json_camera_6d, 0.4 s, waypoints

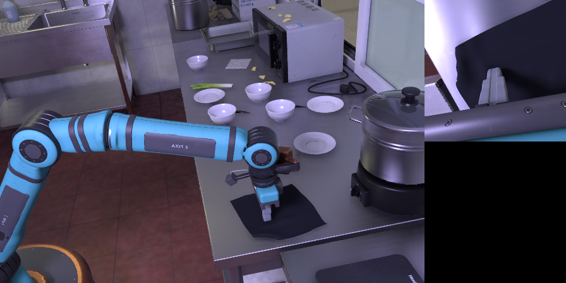R 149 202 1120, 13 84 53, -15 -51 85, 0. Camera 800, -13 -84 -52
{"arm": {"position": [0.149, 0.202, 1.120], "rotation": [-0.980, 0.190, -0.058, -0.149, -0.509, 0.848], "gripper": 0.000}}

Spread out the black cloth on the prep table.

{"arm": {"position": [0.148, 0.210, 1.126], "rotation": [-0.982, 0.183, -0.048, -0.137, -0.512, 0.848], "gripper": 0.000}}
